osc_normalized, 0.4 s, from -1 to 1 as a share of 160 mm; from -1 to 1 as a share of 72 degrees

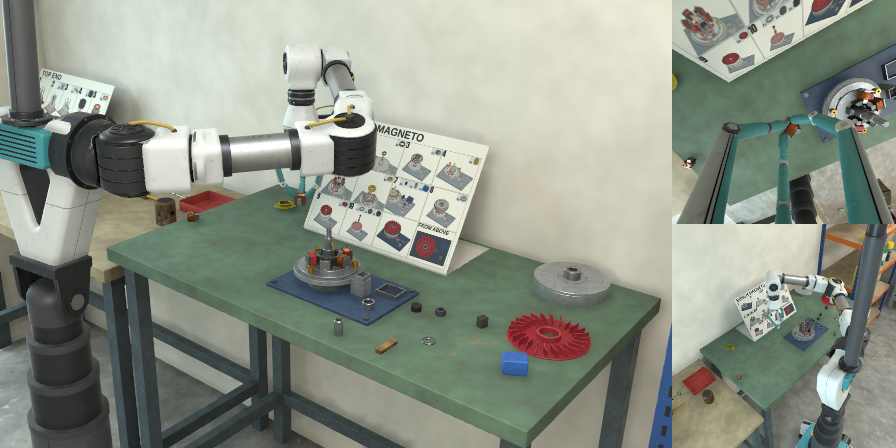R 522 -239 152, -4 -2 -100, -90 -42 5, 13, tips 0 -3 198, 17 8 199, -16 8 199. Base. Camera -922 -1222 791, 79 49 -38, 53 -85 1

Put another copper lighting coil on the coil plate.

[-0.254, -0.535, 0.031, -0.008, 0.010, -0.026, 1.00, 0.000, 0.000, 0.000, 0.000, 0.000, 0.000, 0.000, 0.000, 0.000, 0.000, 0.000, 0.000]
